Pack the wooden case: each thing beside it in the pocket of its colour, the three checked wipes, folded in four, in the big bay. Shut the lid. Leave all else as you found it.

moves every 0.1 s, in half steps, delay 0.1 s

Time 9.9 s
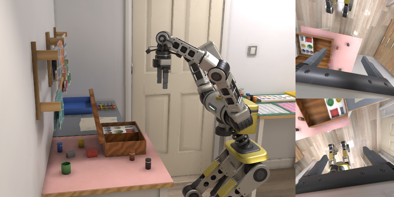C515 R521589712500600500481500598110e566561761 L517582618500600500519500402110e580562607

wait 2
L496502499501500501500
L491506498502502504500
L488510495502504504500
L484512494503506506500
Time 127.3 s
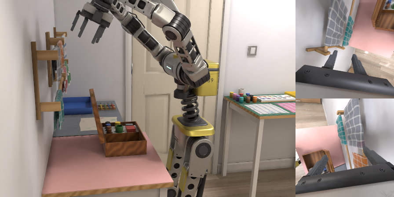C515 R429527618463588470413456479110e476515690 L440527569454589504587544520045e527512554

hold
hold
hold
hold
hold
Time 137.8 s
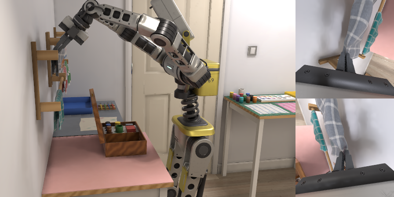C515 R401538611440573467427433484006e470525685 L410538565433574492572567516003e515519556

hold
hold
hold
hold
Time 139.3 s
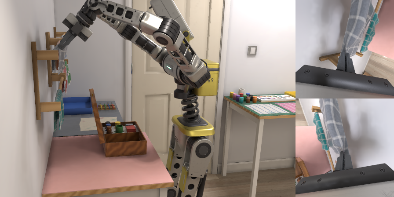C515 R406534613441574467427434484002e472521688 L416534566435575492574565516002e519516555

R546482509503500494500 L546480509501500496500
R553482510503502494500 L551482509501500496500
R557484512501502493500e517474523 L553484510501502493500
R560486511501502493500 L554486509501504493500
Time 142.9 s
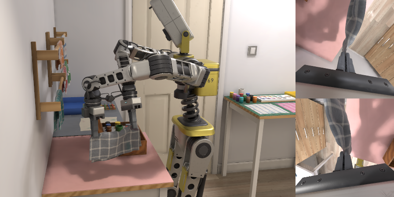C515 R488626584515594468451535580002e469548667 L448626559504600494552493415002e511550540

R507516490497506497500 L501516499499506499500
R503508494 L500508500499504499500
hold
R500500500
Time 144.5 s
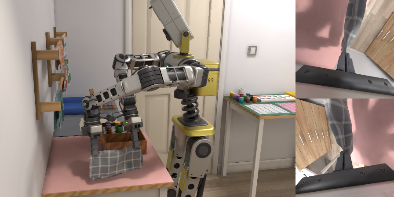C515 R489648583519590461461544581002e466565668 L446648563507599485543484411002e502562546

R490542526501502501500 L487540529499502499500
R487536529504502501500 L486536530
R486534530506500503500 L484534532
R484536532506500503500 L484534532499500501500
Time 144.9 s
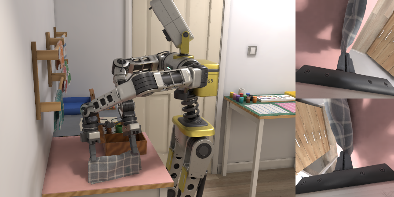C515 R487657589517591463461541583002e464571671 L443657569508598484542483411002e497568552

R484536532506500503500 L484534532497500500500
R484534532507500504500 L484534532
R484534532507500504500e496518513 L484534532
R486534530509500502500e495528523 L484534532499500499500
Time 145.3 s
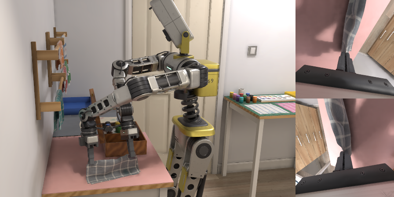C515 R483664596515593467460536584002e463575674 L440664576508598483542481411002e492573559

R484534532507500504500 L486534530
R486534530506500503500 L486534530
R487530529506500503500 L486530528499500501500
R486528528506500503500 L487528526
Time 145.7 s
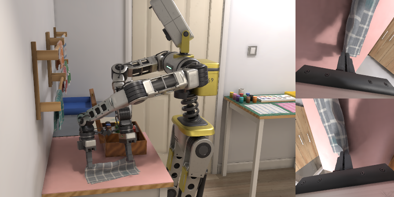C515 R480672603513595472459531586002e462579677 L437671583509598482542480411002e488580568

R487526526504500501500 L487526526
R488524525504500501500 L488522525
R490520520503500503500 L488518522
R492516517503500503500 L492516517499500499500
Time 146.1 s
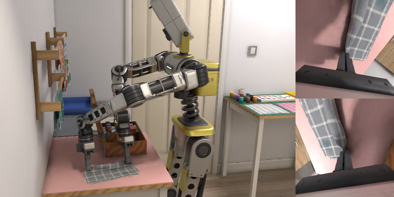C515 R477677608512596475459528587002e462581680 L434677588509598482542480412002e487585575

R494512516 L494514516
R495510512 L495510512
R496508507 L496506507
L499506504
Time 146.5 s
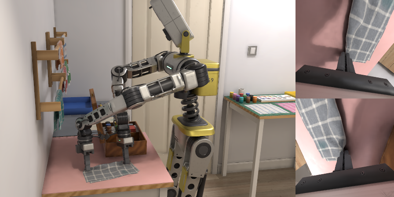C515 R476679611511596476459527587002e461582681 L433678591509598481542479412002e486588580

R499502501501502501500
L500504500
hold
hold
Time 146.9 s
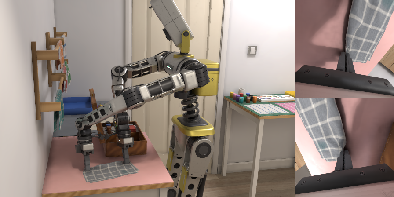C515 R476679611511596476459526588002e461582681 L433679591509598481542479412002e486588580

R500500500501498499523 L500504500501500501523
R500500500501498499529 L500502500501500501529
R499498501 L501498499
R495498506501500501507 L500494500500500500506
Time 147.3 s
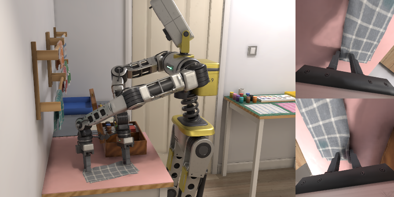C515 R477678611511596476459526587030e461582681 L433679591509598482542480412031e486588579

R496492504e497486497 L500490500
R499484501500500500504 L501484499501502499504e497480492
R500476500500496500500 L504476496501504499500
R500470500501494501500 L507472493503506497500
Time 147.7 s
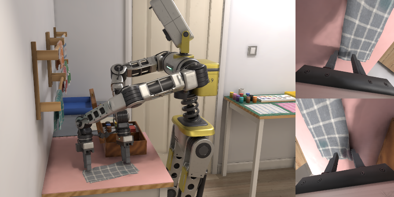C515 R476675611511597477457526587041e460579681 L433675591509598482541480411041e486584577

R503472503503490503500 L514472488506512497500
R504474504502486504500 L518474484510516495500
R504476504502480504500 L525476479511520494500
R502478504503478506500 L529480477512524492500
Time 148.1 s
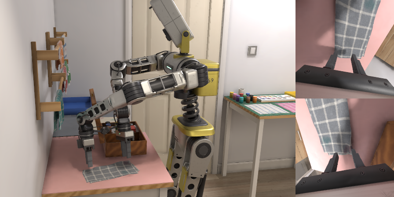C515 R477669612511597479448523582041e460574682 L437670587510599487529484406041e488579568

R504482504502476507500 L533482476514528494500
R503482503502476507500 L536482476515528495500
R503482503502476507500 L536480476517528496500
R501482501500474508500 L534482477517528499500
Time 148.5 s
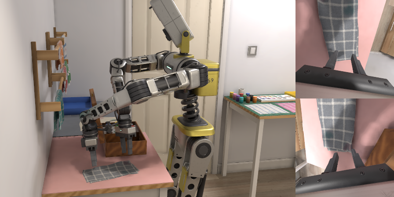C515 R477665613509598483433519571041e459571681 L445665582512599496508495400041e494575556

R500482500500474508500e501478493 L536482479516530501500
R503482500500476508500e502476491 L536482479514530502500e536484454
R501482499500476508500 L537482480514528505500e542480454
R500482497500474508500 L536482481514528505500
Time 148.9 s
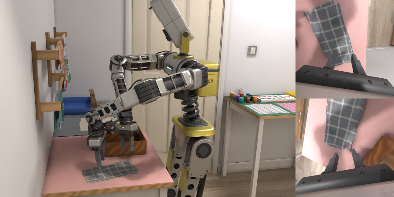C515 R478661613506599484419514557041e460566679 L452661577510599505486506401041e503571545

R499484499499474507500 L539486484513528506500
R499484499499474507500 L539486487512528508500
R497490500499474507500 L539490493510528509500
R497496500499472507500 L538496500508528510500
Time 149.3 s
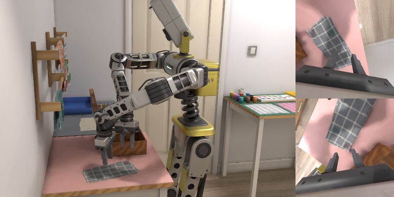C515 R477658613503599484409509539041e460564679 L461658574506599512464513408041e513570536

R495502506500470506500 L540502507505526510500
R493506507502470507500 L540508512502526510500
R493512507502468507500 L540512518501526511500
R495512506500468506500e501500496 L539512522501524511500e521498489
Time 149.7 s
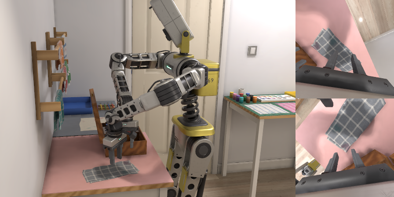C515 R476659614502599486401504517041e460565680 L470660577500599514445511417041e521570532

R496512504500468506500 L538512524499524510500e515498492
R497512503499468507500 L537512525498524511500e514502494
R500514503499468507500 L537514528498526511500e510502495
R501514501497468506500 L534514528496526510500e504506498
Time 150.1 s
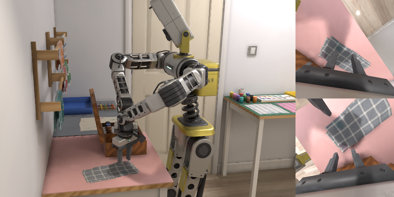C515 R476662615501599486400499492041e460565679 L478662582494599513430505429041e524570531

R501514501497468506500 L531512528495524509500
R501512501497470506500 L531512528495524509500
R506512500497470506500 L530512530493524507500
R507512498497470506500 L527512527493522507500
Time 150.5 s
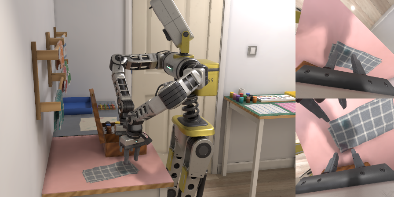C515 R476665615500599484405495469041e460567679 L485665589489599510418497444041e523572531

R507510498499476504500 L519510523495518506500
R506506500499482504500e499512504 L515508519496514504500
R503504500499488501500 L509504511496510502500e499518504
R503502500500494500500e498514509 L506504505496506502500e504518501
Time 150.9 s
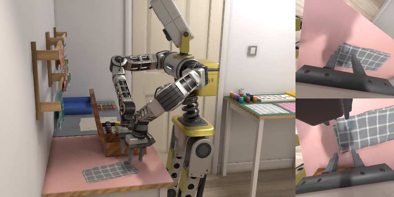C515 R477666615500598483411492455041e460569679 L488667593487599508412492454041e522575532

R501500499500498500500 L503502503e503508500
hold
R499502501
hold
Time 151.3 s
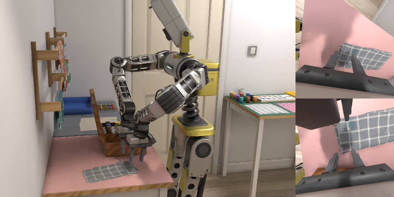C515 R478667615500598483412492454041e460570680 L489667593486599507411491454041e522576532

R500500500
hold
R500500500 L500502500
R500508500500498500500 L499508501
R500516500 L499516504501498499500
R499526501497498500500 L499524507
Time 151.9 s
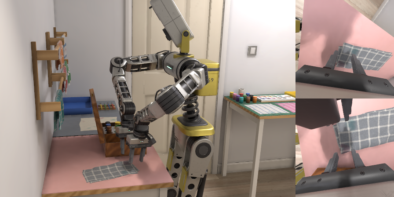C515 R478668615500598483412492453041e460571680 L489668593486599507412491454041e521578533

R499530501497496500500 L498528509501496501500
R499532501499496499500e502534507 L498532509
R500532500497496500500e502542513 L498532509501496501500
R499530501e503534508 L497528506
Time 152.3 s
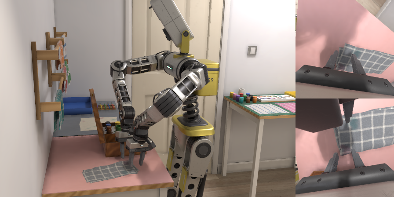C515 R477674615501598481413492451041e460579681 L488675595486599508413491452041e519582535

R499524501500498500500e504522501 L499522504
R500518500 L500518503
R500512500 L500514500
R500510500 L500508500
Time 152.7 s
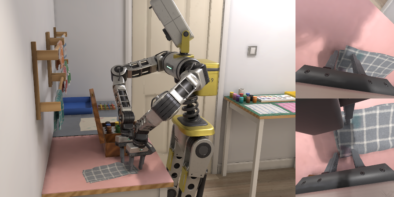C515 R477679615501598481414491450041e461582681 L488679596486599508413491451041e518585536

L500508500
R500510500 L500510500
hold
hold
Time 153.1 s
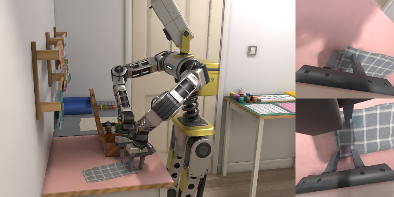C515 R477679615502598481414492450041e461582681 L488679596486599508413492451041e518585536

R500506500 L499506499
R499504499499500501492 L497504497499500501492
R494504497497500503500 L494504495
R487502494496500504490 L490502493497498506491
R484504491497500506500 L485504492
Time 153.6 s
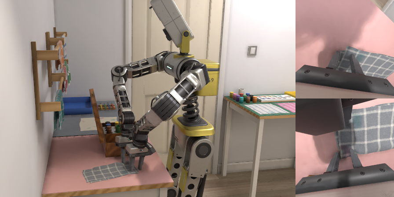C515 R477679615501598480414491450024e461582681 L488679596486599508413491451025e518585536

R487502491497500506490 L485504492497500506490
R487504491495502506500 L483504489496500507500
R491504495496500504493 L487504494497500506492
R488504492497500503492 L484504491497500506492
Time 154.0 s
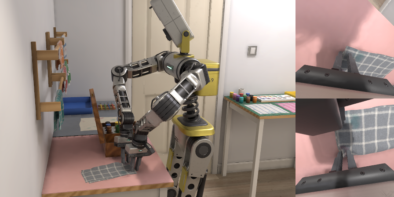C515 R475679614498598478414487451006e461582681 L486679595483598506414488451006e518585536

R490504493 L488504495500500503495
R491504495500500500495 L491504495
hold
hold
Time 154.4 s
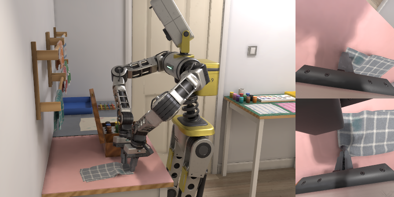C515 R473679613497598478414486450003e461582681 L484679594481598506414486451000e518585536

hold
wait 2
L501498499500500497507
L500494497500500497517
L496490499501502496500
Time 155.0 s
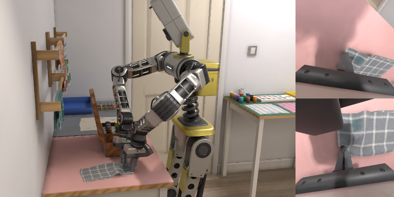C515 R473679613497597478414486450003e461582681 L484679594482598505414487451015e518584536

L493488499501504493519
L487492496501504490500
L484496496502504489506
L487498496502504491500
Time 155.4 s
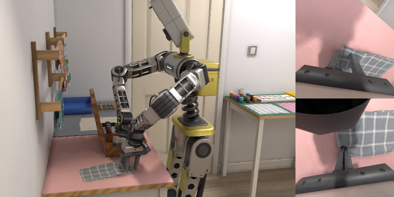C515 R473679613497597478414486450003e461582681 L482677593488599507412492453042e516581537

L491498498503502494500
hold
hold
hold
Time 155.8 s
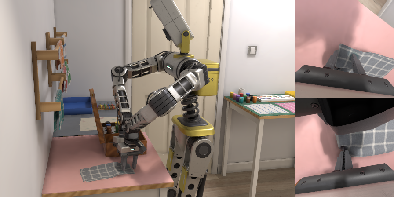C515 R473679612497597478414486450003e461582681 L480677593492599508411496454042e515581537

L500502503500500500497
L505502507500498500493
L508504510
L506506511500498500500
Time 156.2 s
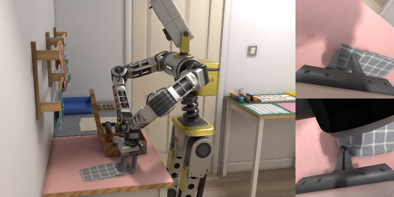C515 R473679612497597478414486450003e461582681 L481677594491599508412496453035e515581538

L505510510500496500500
L505510507e493502505
L501510501
L500508500
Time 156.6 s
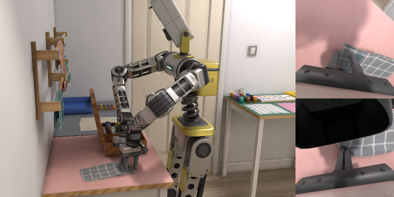C515 R473679613497597478414486450003e461582681 L482679595491599508413496452035e513582539

L501508499
L500504500500500500497
L500504500500500500508
L499504499500500500510
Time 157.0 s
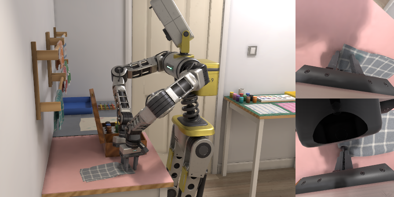C515 R473679612497597478414486450003e461582681 L482680595491599508413496452033e513583539

L501504499
L503504500500500500491
hold
hold
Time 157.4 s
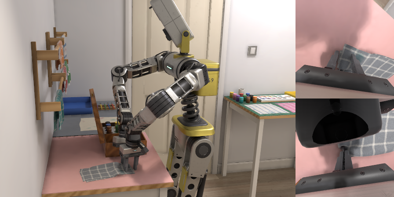C515 R473679613497597478414486450003e461582681 L482680596491599508413496452034e513583539

L499504499500500500497
hold
hold
L496504496500500500494
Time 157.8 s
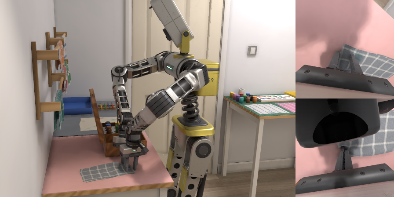C515 R473679613497597478414486450003e461582681 L482680596491599508412496452032e513583539

L494504495500500497490
L493504493500500497492
L493504493500500500490
L494504495
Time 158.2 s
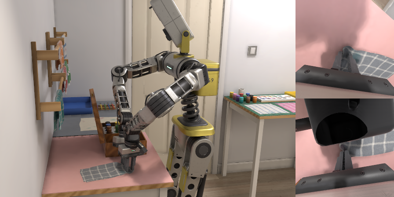C515 R473679612497597478414486450003e461582681 L481680595492599508412497452013e513582539

L494504495500500500493
L493504493500500500494
L494506495499500499495
hold
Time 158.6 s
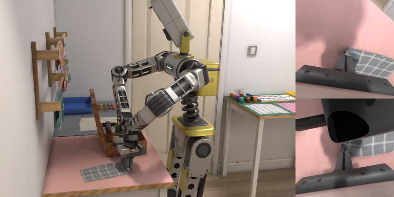C515 R473679612497597478414486450003e461582681 L479680594492599508412497452002e513582539

L498506496
hold
hold
R499498501 L498500496
R499494501 L498496496500498500500
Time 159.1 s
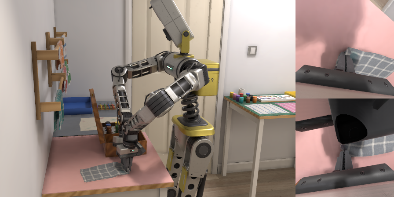C515 R473679612497597478414486450003e461582681 L479679594492599508412497452002e512582539

R497486500500502500500 L498488496
R497480500 L496480496
R494470497500502500500 L494470495
R491462495501504499500 L493462493501502501500
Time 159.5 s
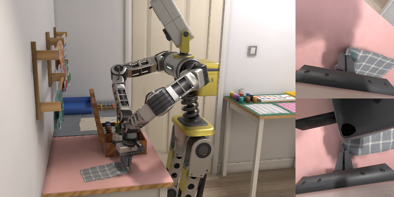C515 R472675612497597477414486452003e460579682 L478675593492599508413497451002e513580538

R491452495e493464502 L491454495
R488444495501504499500e493458502 L490446493500504503500
R486438495501506499500 L488440492502504504500
R486436495500504497500 L488438492503504503500
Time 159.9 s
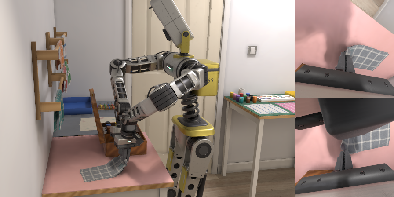C515 R469663611497598478412487455003e459571683 L476664592489599509412495453002e517573534

R487434494500504497500 L490436493501506501500e516462488
R488434495503506497500 L490434493500506503500e516462488
R490432499503506497500 L491434498503506503500e516466488
R494430503501506496500e498476509 L496432502503506500500e517470491
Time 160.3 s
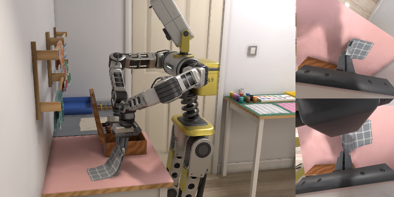C515 R467648610499598479410490458003e458563686 L474649590488599512410494457002e521566532

R498424509501506496500e497456524 L498426509503506500500e513468495
R502424515500506494500e498454526 L502426513501506499500e510470495
R505422515500506494500e500454527 L503424514503506497500e507468498
R506424517503506494500e503456524 L505426515503508497500
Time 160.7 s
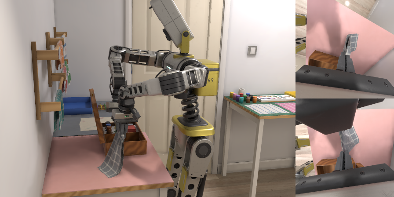C515 R467631612501598479408493462003e457553692 L474633593489598514408496461002e523559531

R504426517503506494500 L502428515503508497500
R503432514503506494500 L502434515504506498500
R505444513501506496500 L502446513504504498500
R505458510500504497500 L503458508501504499500
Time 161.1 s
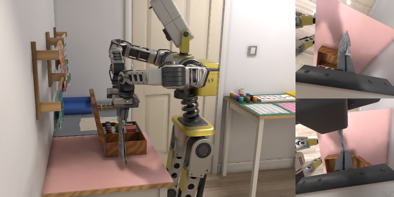C515 R468616616504598480406497466003e458546697 L475618596491598517406498465002e524554531

R500474506501502499500 L500474506
R500486503501502499500 L500488503
L500496500
L500498500
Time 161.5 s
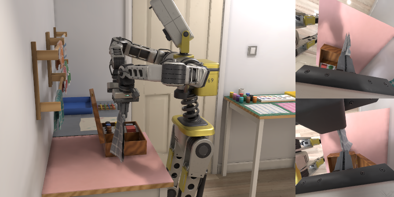C515 R469612616505598480405498467003e458545698 L475614597492598517406498466002e524552531

hold
hold
hold
hold
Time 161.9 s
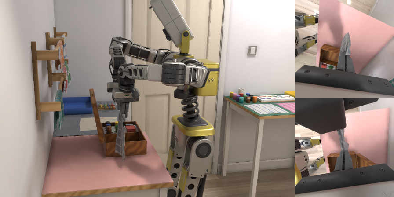C515 R469612616505598480405498467003e458545698 L475614597492598517406498466002e524552532

hold
hold
hold
hold
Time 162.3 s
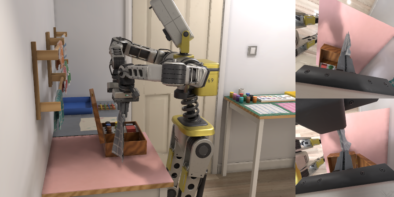C515 R469612616505598480405498467003e458545698 L475614597492598517406498466002e524552532

hold
hold
hold
hold
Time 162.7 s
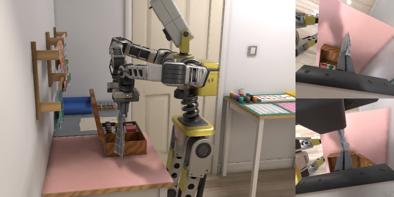C515 R469612616505598480406498467003e458545698 L475614597492598517406498466002e524552532

hold
hold
hold
hold
